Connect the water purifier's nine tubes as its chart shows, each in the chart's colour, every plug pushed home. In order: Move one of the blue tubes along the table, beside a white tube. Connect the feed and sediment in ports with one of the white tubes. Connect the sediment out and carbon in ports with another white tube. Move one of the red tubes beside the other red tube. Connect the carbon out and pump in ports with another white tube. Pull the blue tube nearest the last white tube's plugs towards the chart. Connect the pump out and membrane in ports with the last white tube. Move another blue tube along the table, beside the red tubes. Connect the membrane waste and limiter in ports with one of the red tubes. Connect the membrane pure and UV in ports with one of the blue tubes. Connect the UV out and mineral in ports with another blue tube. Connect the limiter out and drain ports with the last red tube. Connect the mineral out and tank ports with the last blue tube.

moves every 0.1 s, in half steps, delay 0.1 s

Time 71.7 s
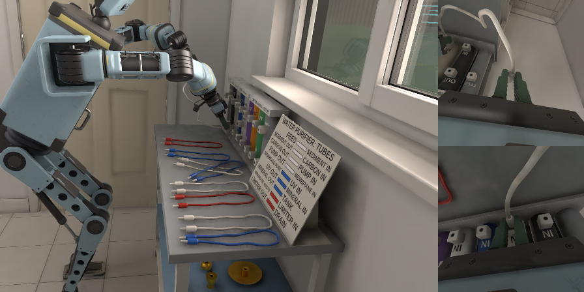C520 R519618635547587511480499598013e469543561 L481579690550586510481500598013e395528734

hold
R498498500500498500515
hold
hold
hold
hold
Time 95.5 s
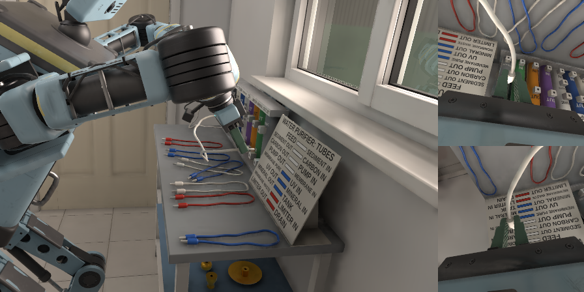C520 R520577459549586509482500598013e492517379 L507577533549587509481500598013e434518588

B500508500
B500510500
B500512500
B500514500
B500517500
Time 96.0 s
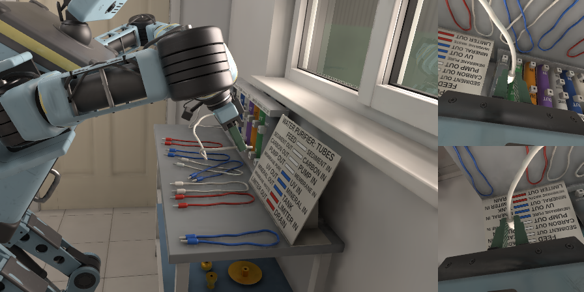C520 R520577464549586509482500598013e491517383 L506577537549587509481500598013e433518592

B500519500
B500521500
B500524500
B500526500
B500527501
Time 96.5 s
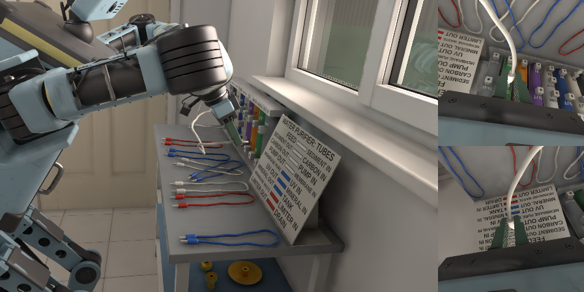C520 R518577474549586509482500598013e489517394 L504577548549587509481500598013e431518603

L500500500 B500529501
B500530500
B500532500
B500534500
B500535500
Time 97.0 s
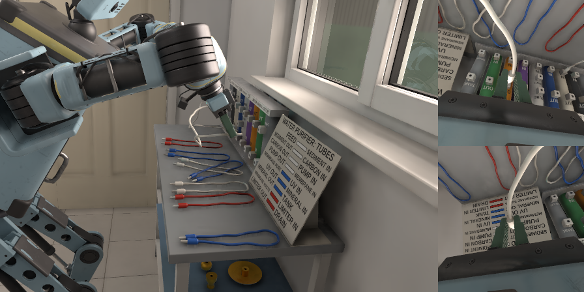C520 R515577490549586509481500598013e486517410 L501577563549587510481500598013e428518618

B500536500
B500537500
B500538500
B500539501
B500540501
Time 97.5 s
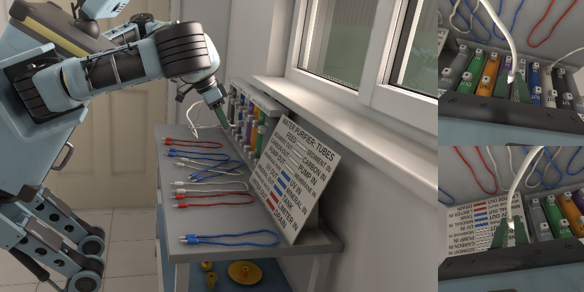C520 R511577510549586509481500598013e482517429 L497577583549587510481500598013e424518638

B500540500
B500540500
B500540500
B500540500
B500540500
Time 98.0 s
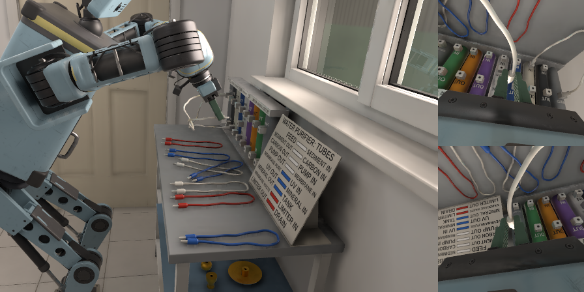C520 R507577531549586509481500598013e478517451 L493577605549587510481500598013e419518660

B500540500
B500539501
B500538501
B500537500
B500537500
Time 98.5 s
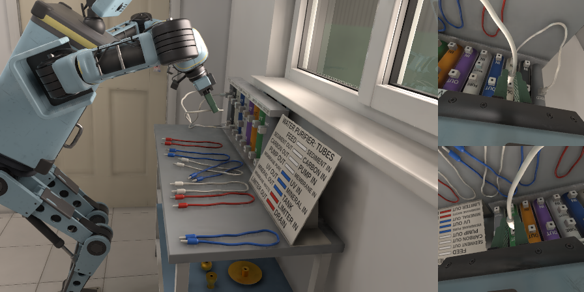C520 R502577553549586509481500598013e474517472 L489577626549587510480500598013e415518681

B500536500
B500535500
B500533500
B500531500
B500530500
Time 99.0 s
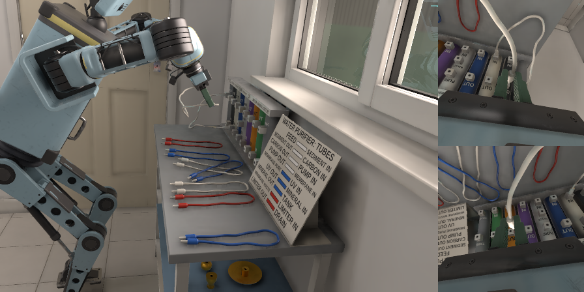C520 R499577572549586509481500598013e470517491 L485577645549587510480500598013e411518700

B500528500
B500526501
B500525501
B500523500
B500520500
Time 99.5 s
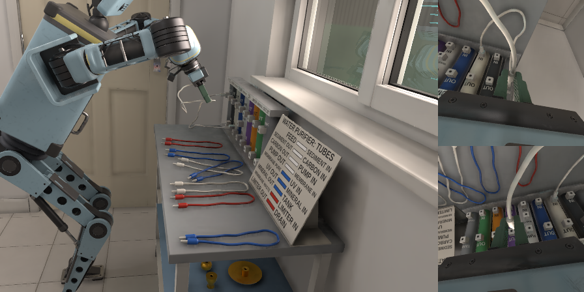C520 R496577587549586509481500598013e467517506 L482577660549587510480500598013e408518714

B500518500
R500500498 B500516500
B500514500
B500511500
B500508500
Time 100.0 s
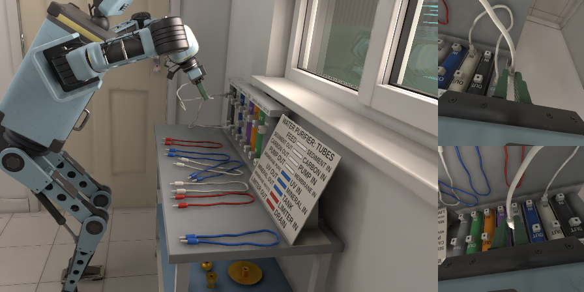C520 R494577596549586509481500598013e465517515 L480577669549587510480500598013e406518724

B500506500
B500504500
hold
hold
hold
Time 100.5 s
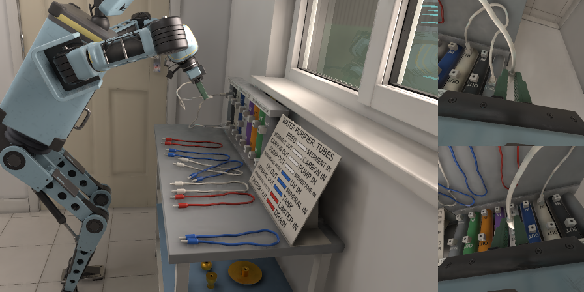C520 R493577599549586509481500598013e465517518 L480577672549587510480500598013e406518727

hold
hold
hold
hold
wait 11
R502500498 L504496491
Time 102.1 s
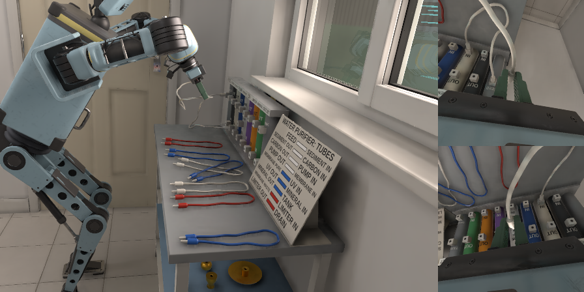C520 R493577599549586509481500598013e465517518 L480577672549587510480500598013e406518727

R503500495 L509494480500498500500
R506502491 L516490463
R508502486 L522488451500498502500
R509502482 L527496448500496502500
R511504480 L528510454
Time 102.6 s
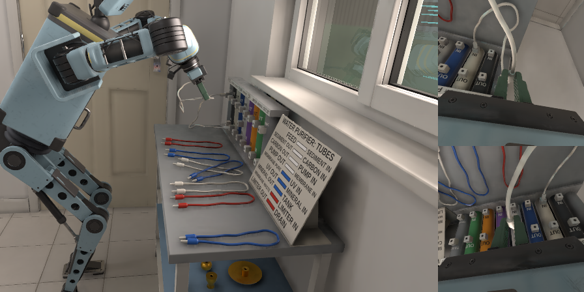C520 R494577596549586509481500598013e465517516 L484575664548587511478500598013e412515721

R511504480 L527530471
R511502480 L528548487498502498500e527518483
R513502481 L530570499500504500500e526526487
R513504481 L533588502
R513504479 L543616504500504500500
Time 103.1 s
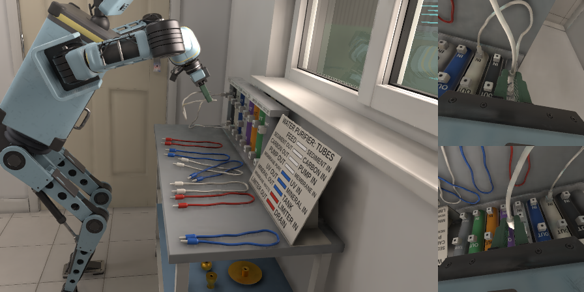C520 R498578591549586509481500598013e464519511 L491588658548587511479499598013e422518714

R511502480 L550634505500504498500
R511502482 L542618505
R509502484 L529584503500502500500
R506502489 L516550501500502500500
R503500493 L510526500
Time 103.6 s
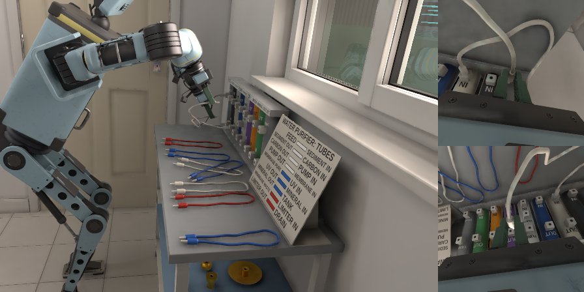C520 R500579586550586509481500598013e462520506 L502616659548587510481499598013e431536709

L504512501
R500500500
hold
hold
hold
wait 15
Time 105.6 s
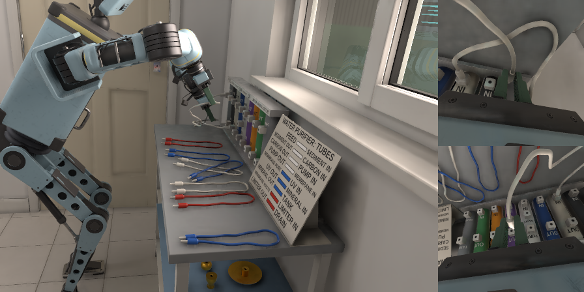C520 R501579585550586509481500598013e462520505 L502618659548587510481499598013e432538708

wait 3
L507502482500502500500e511496484
L514502465500504500500
L519502458
L519502462
L520504474
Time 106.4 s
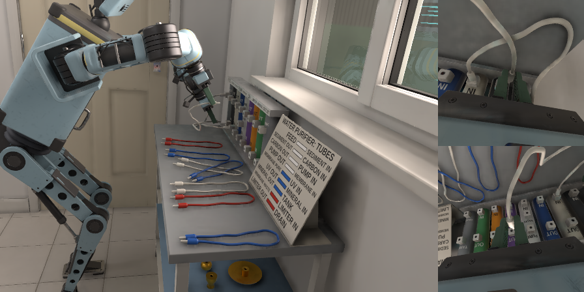C520 R501579585550586509481500598013e462521505 L505619652548587509483499599013e435538703

L520502486
L517502495
L514500499
L515500503
L517500505
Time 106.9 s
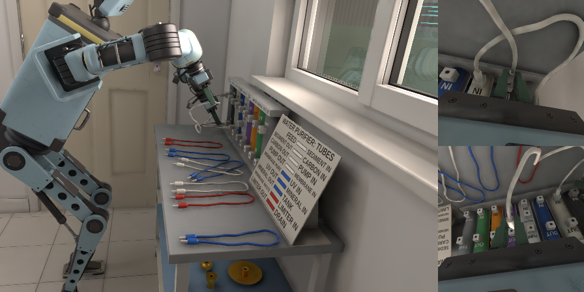C520 R501579586550586509481500598013e462521505 L510619650548587509483499599013e438539699

L521500504
L527498505
L536498506
L538496507
R504502499500500502500 L534498506
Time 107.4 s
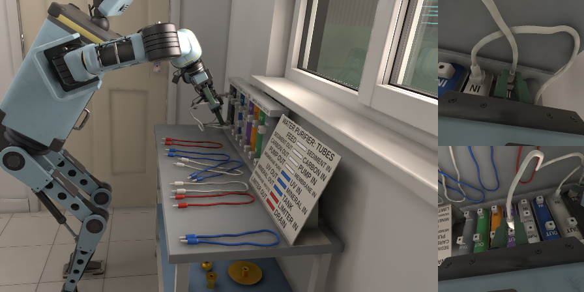C520 R500579586550586509481500598013e462521505 L514619651547588510482499598013e439541696

L525496506
R506504501 L519498505
L511498502
L511498502
hold
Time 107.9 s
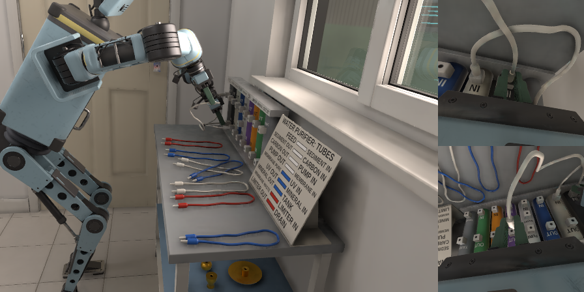C520 R500579585549587509481500598013e462521505 L514619651547588510482499598013e439541696

hold
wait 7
L511498502500502498515
hold
L508500501500502498500
hold
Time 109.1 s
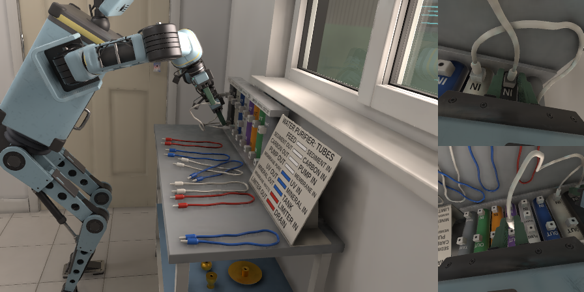C520 R501579585549587509481500598013e462521505 L516619650549587510482499598028e439541696

hold
R501500504 L498498502
R499502508 L496492503
R499502516500502500500 L490478502
R499502527500504500500e509492527 L484464499
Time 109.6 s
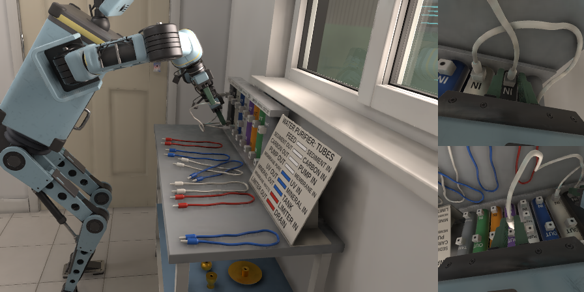C520 R500579587549587509481500598013e462521506 L515618650549587509483499599028e439540697

R495502538500504500500e512490543 L468424504498500502500
R492504548500504500500e513492550 L449382511498498502500
R492504556500504502500e515498558 L438356517500496502500
R491502561500504502500e512494565 L434352516500494502500
R491502565500504500500e510496567 L441378511500494502500
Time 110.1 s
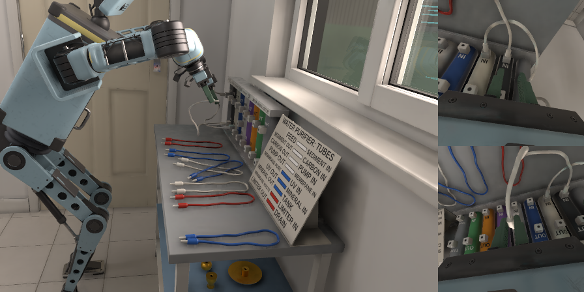C520 R499580599548587507485500599013e466519518 L503591653549587510481500598028e432526705

R492502567500504500500 L452410505500494500500
R492504567500504502500 L460430501500492500500e471454507
R493504562 L462440503500490502500
R496504556502502500500 L461454509500482502500
R500506547 L461472519500472500500
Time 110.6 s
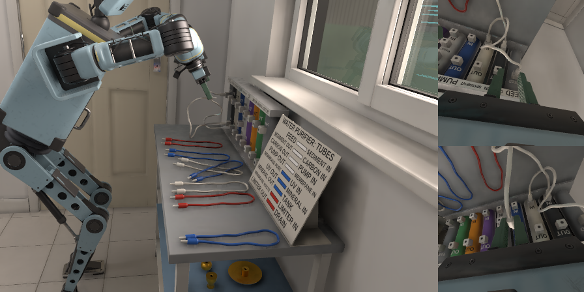C520 R497581616548588505489500599013e468519536 L491569654548587513473500596028e422511709

R506506535 L461488530500460500500
R513506524500498500500 L460504538500452502500
R516506519500496500500 L461514542500448502500e497504507
R515508518500496500500 L461518544500446500500e500516512
R515508518502496500500 L462518546500446500500
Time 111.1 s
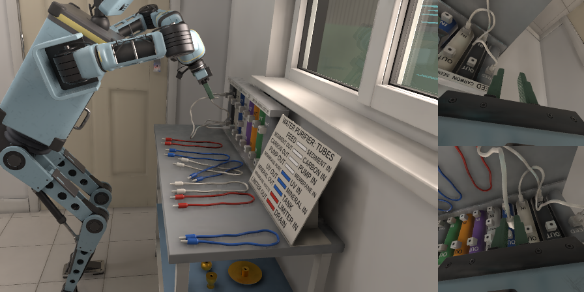C520 R500582624548588506488500599013e468521545 L480568663538587531437500577028e419508710

R515508518502496500500 L462518546500446500500
R515506518 L460518546500446502500
R515506518500496500500 L459518544500446502500
R515508516 L459518544500446500500
R515508514500496500500 L461518544500446500500
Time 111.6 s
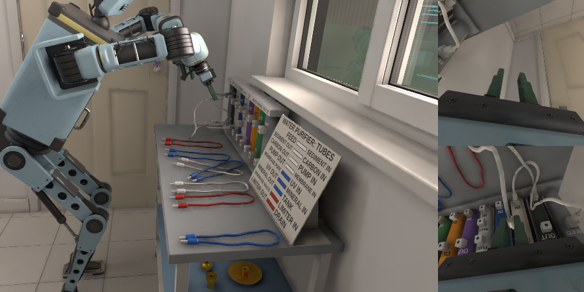C520 R504584629547588508484499599013e468524549 L470573676518587546407500537028e418511713

R516508511 L462516546500446502500e488506514
R516506511502496500500 L461516544500446502500e486496511
R516506511 L459516544500446500500e482496513
R518506509500498500500 L459516542500446500500
R516508509500496500500 L462516539500452502500
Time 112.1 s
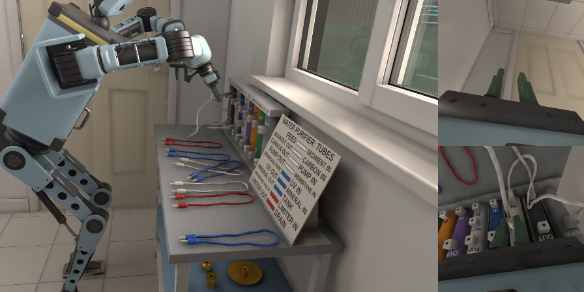C520 R509586632547588510482499598013e469527552 L459578688493587549401500486028e414512717

R514506508 L470514534500458502500
R509504504 L478510524500468500500
R507502503 L486510515500480500500
L493506507500490500500
hold
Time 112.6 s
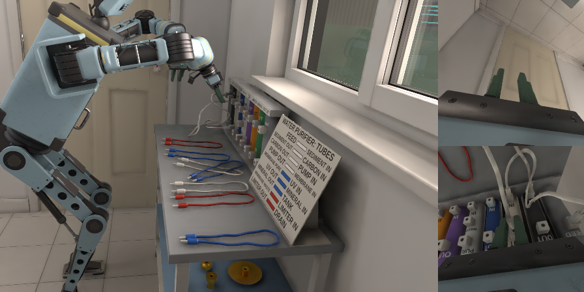C520 R512588633547588511480499598013e469528554 L453581695479587545410500457028e411515722

hold
hold
hold
hold
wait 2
R508500501500498500500
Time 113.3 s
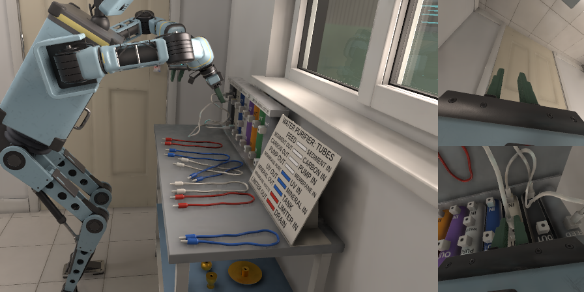C520 R512588633547588511480499598013e469528554 L453581695478587545410500457028e411516722

R517500503
R517500505
R515500505
R519500505500498500500
R525498506
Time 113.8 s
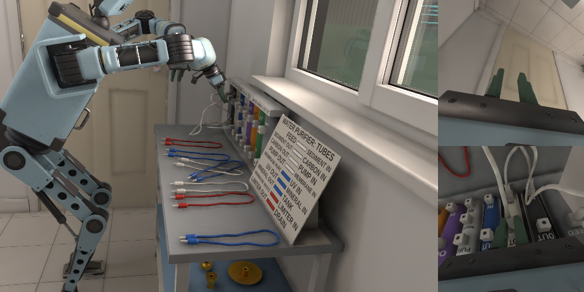C520 R515588634547588511479499598013e469529555 L453581695478587545410500457028e411516722

R530498507
R532496506
R530498507
R519498505
R511498502
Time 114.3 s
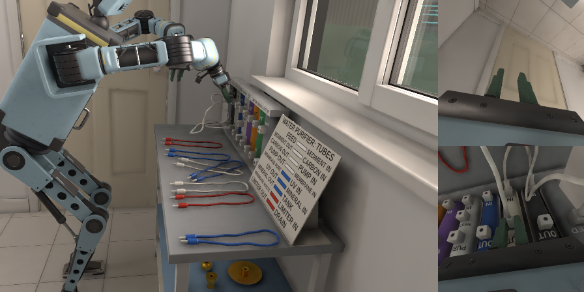C520 R519588635545589510479499598013e468531558 L452580695479587545410500457028e411516722

R500500500
R498500500
hold
hold
hold
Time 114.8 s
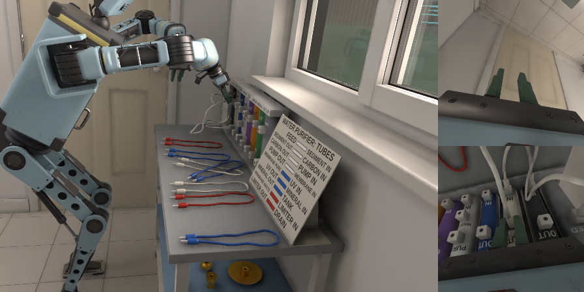C520 R519588635547588511479499598013e469531556 L453581695478587545410500457028e411516722

hold
R498498502
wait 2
R498498502500500500540
R498498502502500500540
R498498500502498500540
R500500498500500500540
R502500500500500500539
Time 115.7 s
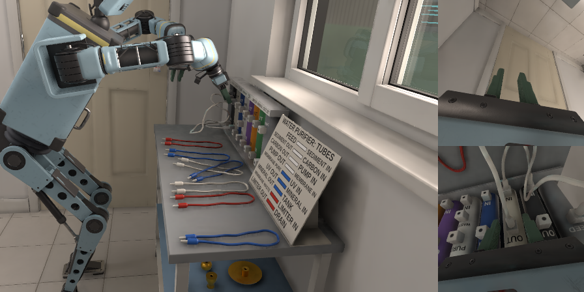C520 R518587635547588512479498598051e469530556 L453581695478587545410500457028e411516722

R500500500
hold
hold
R500496498
R496492499
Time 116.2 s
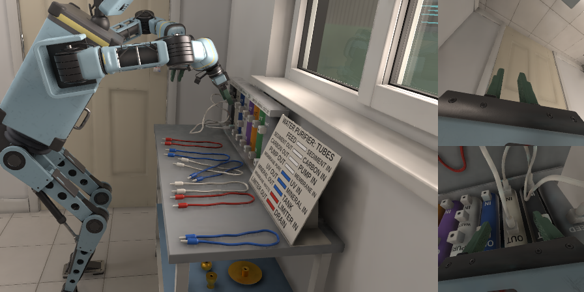C520 R518587635547588512479498598083e469530556 L453581695478587545410500457028e411516722

R482484493500504500500
R469474483500508500500
R450468470500514498500
R431468458498520498500
R419476448498524500500e493456463
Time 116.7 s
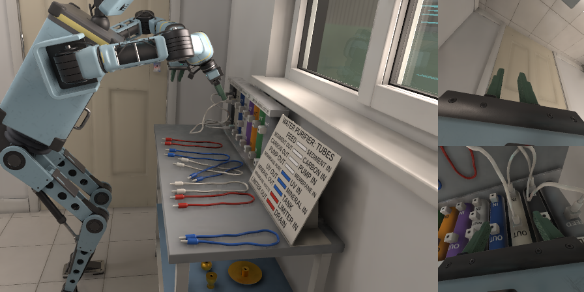C520 R509581630549587508486499599083e468525552 L453581695478587545410500457028e411516722

R412488443499524504500e493462463
R408506440499518508500e497476460
R406524442499510514500
R405540446499502518500
R405550446500496520500
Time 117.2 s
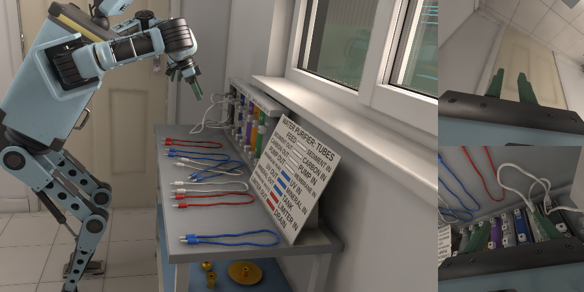C520 R485582615543590500501499600083e467518541 L453581695478587545410500457028e410516722

R409556449500494522500
R414562455500494522500
R426568463499494518500e508530478
R442576472500494512500
R458576481499498508500
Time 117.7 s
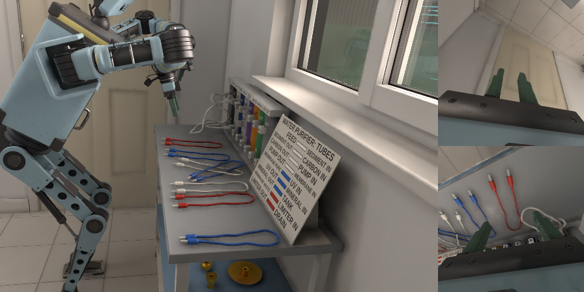C520 R463598603528596503496498600083e469525532 L453581695478587545410500457028e411516722

R472570491
R485554497
R491538497500498500500
R496520499
R498508498
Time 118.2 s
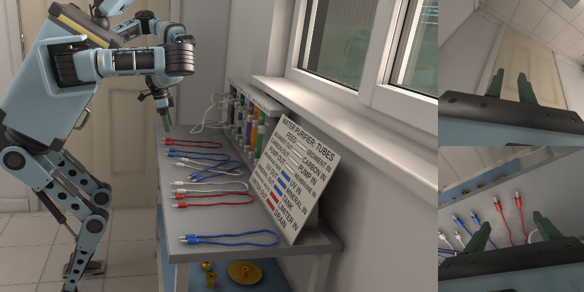C520 R457613602525597503495499600083e472534533 L453581695478587545410500457028e411516722

hold
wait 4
R502500500
hold
hold
hold
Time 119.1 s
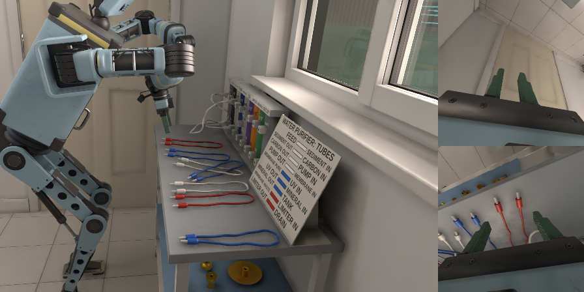C520 R458613601525597503495499600083e472535533 L453581695478587545410500457028e411516722

R502512500
R502524500
R502540498500502500500
R502550498e502528510
R500552498e502528510
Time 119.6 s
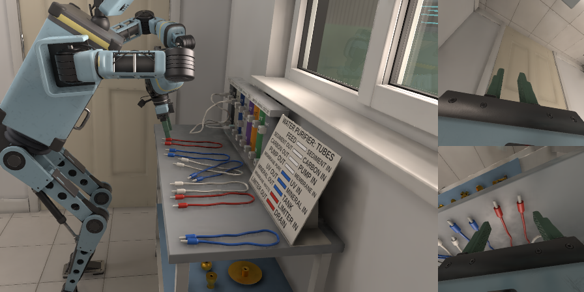C520 R458620601525597502496499600083e472538534 L453581695478587545410500457028e411516722

R500544500
R500530500
R500516500
R500508500
hold
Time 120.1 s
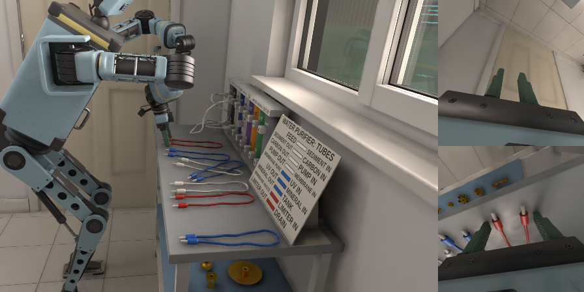C520 R458628601526597502496499600083e472544536 L453581695478587545410500457028e411515722

hold
R500506500500500500460
R500506500500500500460
R500506500500500500460
R500506498500500502460
R502506498500500502460
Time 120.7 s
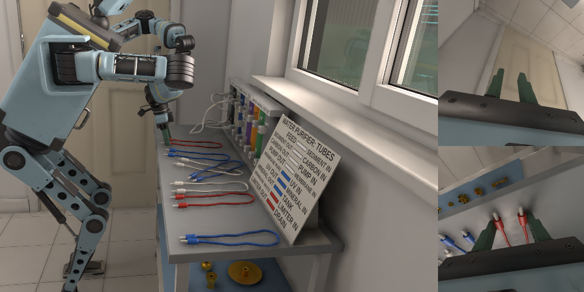C520 R458628601526597502496499600052e472544536 L453581695478587545410500457028e411516722

R501506496500500500461
hold
hold
hold
hold
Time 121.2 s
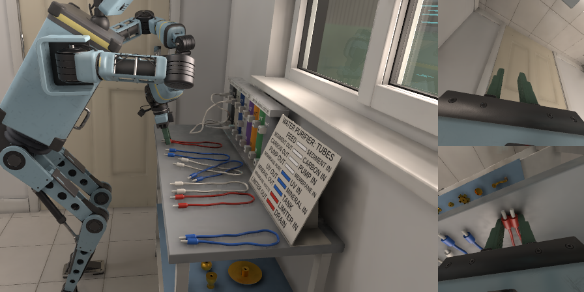C520 R458628601525597502496499600028e472544536 L453581695478587545410500457028e411515722

hold
hold
hold
hold
hold
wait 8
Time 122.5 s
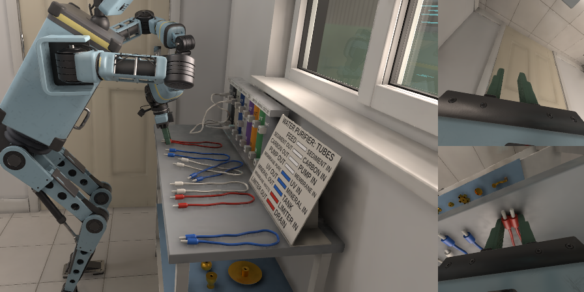C520 R458628601525597502496499600028e472544536 L453581695478587545410500457028e411515722

hold
hold
hold
hold
hold
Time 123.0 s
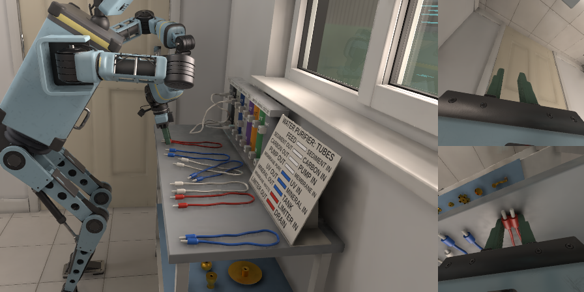C520 R458628601525597502496499600028e472544536 L453581695478587545410500457028e411515722

hold
hold
hold
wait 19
R500502500 L503500493500498500500
R500496500 L503502485500496500500
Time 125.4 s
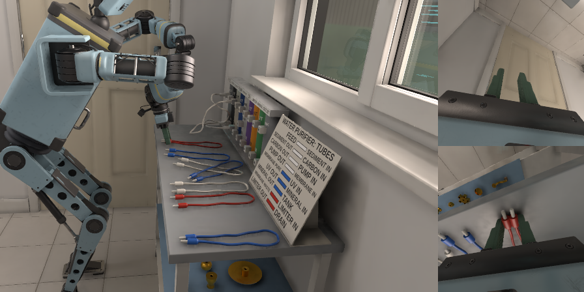C520 R458628601525597502496499600028e472544536 L453581695478587545410500457028e411515722

R500478498 L506502468500490500500
R499458496 L509502448500482500500e536490465
R500438490 L513504428500478500500e548488451
R505418481 L515504416500474500500
R513406469 L516504410500470502500
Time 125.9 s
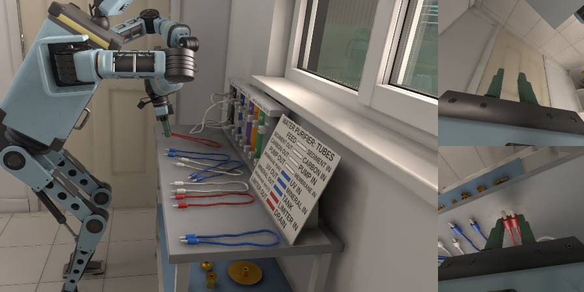C520 R458617599526597502496499600028e472539533 L455581682472587542417500444028e418514715

R518402456498500500500 L516504408498470500500
R523414439e473442420 L517506405498470500500
R528432422498498500500 L518504407500470500500
R533454404498494500500 L516506408500470500500e539504434
R537472390498492500500 L515504406498470500500e535502433
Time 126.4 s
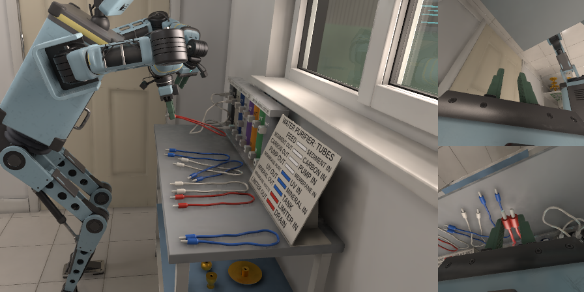C520 R464595583526597502494499600028e466524513 L459583657461586532436500423028e432515698

R539482381500492500500 L518504407498470500500
R539484379500494500500 L518504407500470500500
R536486386498494500500 L515506414500472500500
R531488401498494498500 L513504425498476500500
R524490422498494498500e436520438 L510504441498482500500
